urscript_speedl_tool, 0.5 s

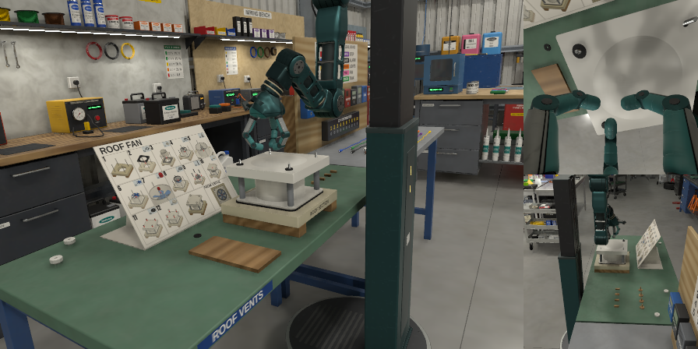R 9 215 1084, 0 100 1, 97 0 22, 33, tips 0 -25 137, 22 12 137, -21 12 136. Base. Camera 1233, -2 26 97, 100 6 0

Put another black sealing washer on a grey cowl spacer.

speedl(in_tool([0.161, -0.051, -0.007, -0.01, 0.00, 0.53]), a=5)
rq_move(197)
set_thumb([0.000, 0.000, 0.000])
set_index([0.000, 0.000, 0.000])
set_middle([0.000, 0.000, 0.000])
set_base([0.000, 0.000, 0.000])
